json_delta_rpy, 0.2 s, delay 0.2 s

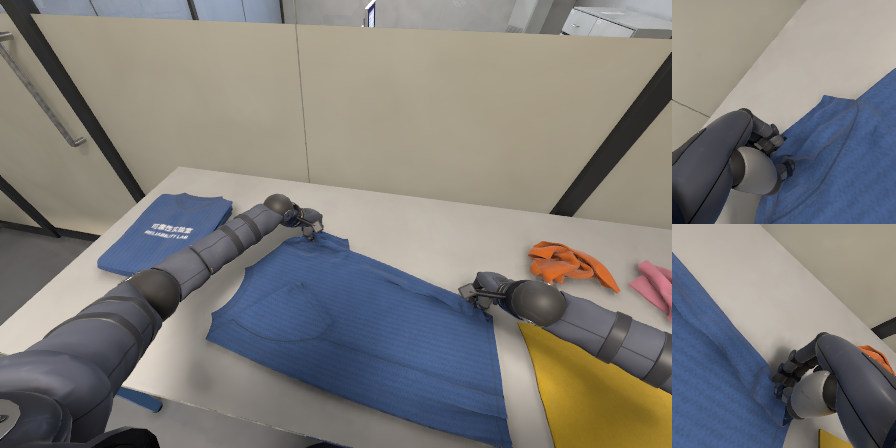R 525 -247 852, 0 0 -100, 100 1 0, 0, tips 15 45 121, 21 58 126, 4 56 125, -12 51 122, -28 53 109. L 673 206 825, 0 0 -100, -94 33 0, 1, tips 16 -45 122, 21 -61 126, 3 -61 126, -12 -59 122, -28 -56 109. Base. Head 12 45. Camera 131 17 1457, 69 15 -71, 21 -98 0

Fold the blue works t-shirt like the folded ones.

{"left": {"position": {"x": -4.8, "y": 0.3, "z": 5.7}, "rotation": {"roll": 0.0, "pitch": 0.0, "yaw": 1.0}, "grip": 0.00, "index": {"index_x": 0.1, "index_y": 1.0, "index_z": 0.2}}}
